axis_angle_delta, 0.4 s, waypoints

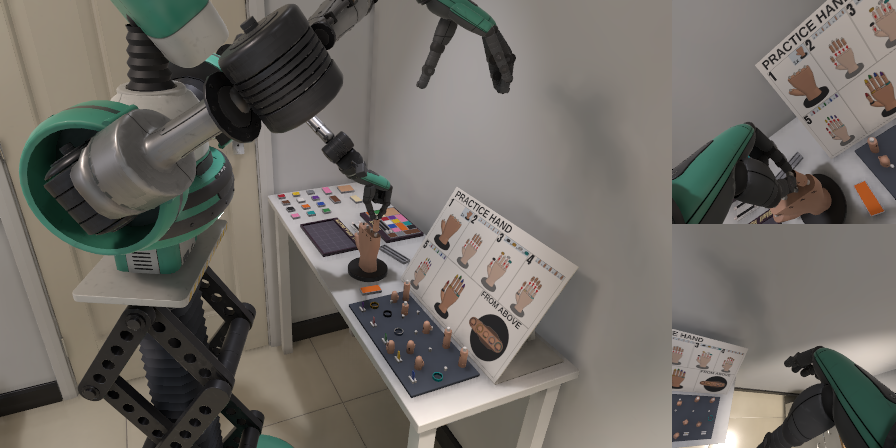R 491 13 630, 0 0 -100, 100 0 0, 96, tips 15 -12 123, 21 106 124, 4 106 125, -13 107 122, -28 104 102. L 391 403 200, 2 0 -100, -91 -41 -2, 0, tips 15 -36 124, 16 -55 125, 6 -45 63, -10 -42 56, -22 -41 51. Base. Camera 336 -772 792, -4 88 -47, 100 5 1

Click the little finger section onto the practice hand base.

right position: 0.0 0.0 0.0
left position: 0.0 0.1 -0.6; rotation: 0.22 -0.03 0.97 0.6; gripper: 0.0; thumb: 0.1 -0.8 -0.2; index: 0.1 0.7 -0.2; middle: 0.0 0.0 0.0; ring: 0.0 0.0 0.1; little: 0.1 0.0 0.1
base: 0.0 0.0 0.0
